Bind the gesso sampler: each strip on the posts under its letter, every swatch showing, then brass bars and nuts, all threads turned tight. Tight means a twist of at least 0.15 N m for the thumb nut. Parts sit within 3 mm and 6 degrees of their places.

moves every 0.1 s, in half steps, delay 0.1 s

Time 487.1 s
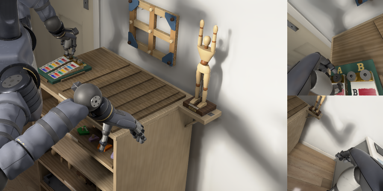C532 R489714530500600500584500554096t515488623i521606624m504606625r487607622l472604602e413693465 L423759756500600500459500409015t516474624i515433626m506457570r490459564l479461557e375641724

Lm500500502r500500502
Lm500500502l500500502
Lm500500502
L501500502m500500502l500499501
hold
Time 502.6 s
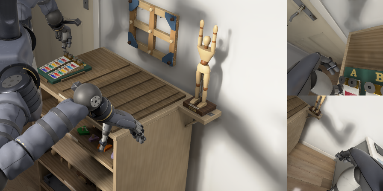C532 R489714530500600500584500554096t515488623i521606624m504606625r487607622l472604602e414693465 L418753762500600500486500401030t515476625i523431626m506431625r490460566l478461559e382634720

L500504500
L500504500
L500504500
L500504500
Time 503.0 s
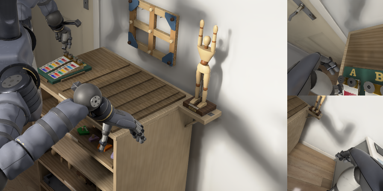C532 R489714530500600500584500554096t515488623i521606624m504606625r487607622l472604602e414693465 L418754762500600500486500401030t515476625i523431626m506431625r490460566l478461559e382635721

L500504500
hold
L500502500
hold
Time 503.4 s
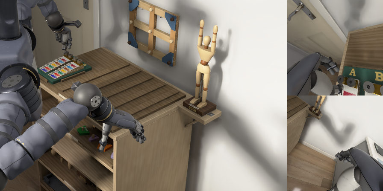C532 R489714530500600500584500554096t515488623i521606624m504606625r487607622l472604602e414693465 L418754762500600500486500401030t515476625i523431626m506431625r490460566l478461559e382635721

hold
hold
L500506500
L499512498
L499518498
